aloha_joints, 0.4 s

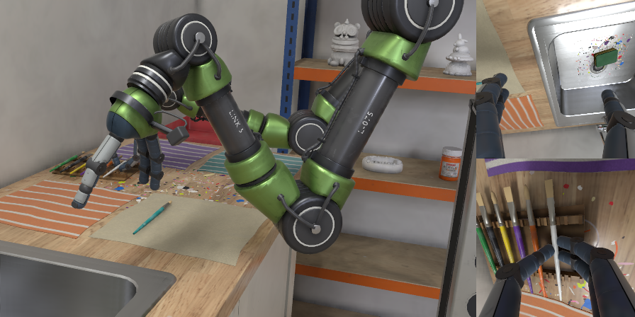R joints -19 30 81 163 57 14, 735 -41 935, 28 -5 -96, -95 -11 -28, 2, tips 0 -10 145, 12 10 147, -12 9 146. L joints 29 16 133 -24 -108 -143, 458 460 1064, 25 0 -97, 22 97 6, 126, tips 0 75 145, 12 -74 147, -12 -74 147. Torso joints 607. Base. Camera 68 1146 1330, 28 -92 -27, -95 -30 5
[0.507, 0.286, 2.330, -0.419, -1.884, -2.498, 1.00, 0.000, 0.075, 0.145, 0.012, -0.074, 0.147, -0.012, -0.074, 0.147, -0.336, 0.519, 1.422, 2.848, 0.998, 0.239, 0.02, 0.000, -0.010, 0.145, 0.012, 0.010, 0.147, -0.012, 0.009, 0.146, 0.607, 0.000, 0.000, 0.000]

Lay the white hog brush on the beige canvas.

[0.507, 0.286, 2.330, -0.419, -1.884, -2.498, 1.00, 0.000, 0.075, 0.145, 0.012, -0.074, 0.147, -0.012, -0.074, 0.147, -0.336, 0.530, 1.448, 2.855, 1.033, 0.227, 0.00, 0.000, -0.002, 0.141, 0.012, 0.002, 0.144, -0.012, 0.002, 0.144, 0.607, 0.000, 0.000, 0.000]
